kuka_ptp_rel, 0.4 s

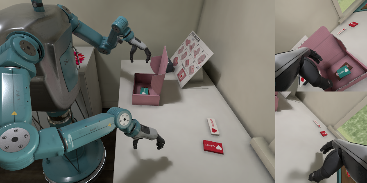R joints 39 68 -52 109 39 -51 47, 496 -355 836, 2 1 -100, 100 1 2, 81, tips 15 -1 124, 21 95 125, 4 95 125. L joints 50 17 -37 120 19 -112 44, 497 117 985, 1 0 -100, -100 2 -1, 71, tips 15 -4 124, 21 -90 125, 4 -90 125. Torso joints 296. Base. Camera 418 -768 1446, 6 79 -61, 100 -6 2

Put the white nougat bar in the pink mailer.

R: PTP_REL {A1 0.31, A2 -0.19, A3 0.08, A4 -0.22, A5 0.31, A6 -0.90, A7 -0.28}
R: GRIP(81.0)
L: PTP_REL {A1 0.33, A2 -0.06, A3 -0.14, A4 0.01, A5 0.19, A6 -0.26, A7 0.21}
